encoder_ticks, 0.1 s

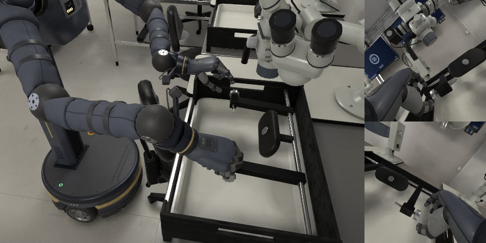R joints 50 44 -13 55 64 -61 -16, 697 -491 169, 20 21 -96, 98 0 20, 30, tips 15 15 124, 15 78 125, 6 43 74, -10 40 66, -21 39 59. L joints 62 -7 -88 65 -22 -72 94, 682 -135 151, 72 1 -70, -70 0 -72, 23, tips 15 -20 124, 16 -73 125, 6 -43 73, -10 -40 65, -21 -39 59. Torso joints 687. Camera 675 -926 698, -13 73 -67, 99 17 0
2617,2546,1900,2671,2771,1354,1860,30,15,15,124,15,78,125,6,43,74,-10,40,66,-21,39,59,2759,1972,1052,2784,1801,1228,3123,23,15,-20,124,16,-73,125,6,-43,73,-10,-40,65,-21,-39,59,687

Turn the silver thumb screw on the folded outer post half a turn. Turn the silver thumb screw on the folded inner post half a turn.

2625,2522,1909,2617,2789,1391,1806,31,15,15,124,15,79,125,6,43,74,-10,40,66,-21,39,59,2747,1959,1028,2739,1738,1248,3181,31,14,-15,125,15,-79,125,6,-44,74,-10,-40,66,-21,-40,59,687
